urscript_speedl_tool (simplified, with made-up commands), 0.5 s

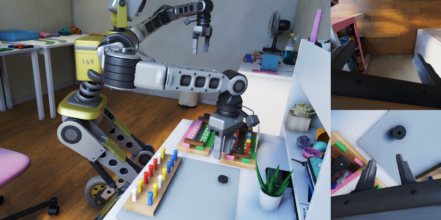R 187 375 680, 0 100 1, -70 1 -72, 39. L 186 176 1342, 0 100 0, 56 0 83, 110. Base. Camera 448, 2 35 94, 100 -5 0

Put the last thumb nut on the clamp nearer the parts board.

right: speedl(in_tool([0.060, 0.068, 0.029, 0.00, 0.00, -0.31]), a=5)
right: rq_move(165)
left: speedl(in_tool([0.000, 0.000, 0.000, 0.00, 0.00, 0.00]), a=5)
left: rq_move(0)
set_base([0.000, 0.000, 0.000])
